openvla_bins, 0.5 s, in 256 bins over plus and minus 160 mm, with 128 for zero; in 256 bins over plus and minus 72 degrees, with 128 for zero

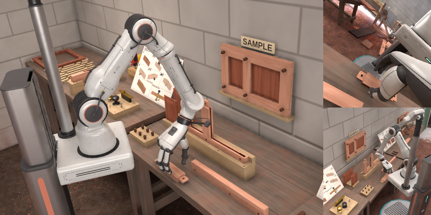R 63 258 1627, 10 88 46, -81 34 -48, 66, tips 21 23 177, 34 110 178, 9 110 178, -14 57 94, -31 56 84. Base. Camera 1044, -10 -88 -46

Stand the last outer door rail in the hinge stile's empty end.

129 133 130 128 128 128 124 128 128 128 128 128 128 128 128 128 128 128 128 128 128 128 128 128 128
